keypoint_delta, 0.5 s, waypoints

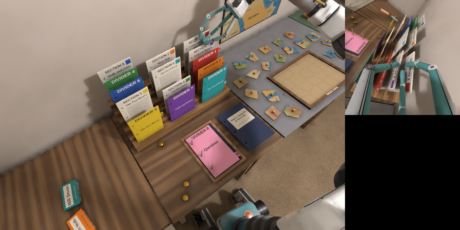R 89 526 711, -74 63 -24, -41 -13 90, 20, tips 0 -16 200, 14 8 199, -14 8 200. Base. Camera 1607, -7 84 54, 100 9 0

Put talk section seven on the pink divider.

R499534501497498505502500493t500504500i497499500m504498500 B500500500
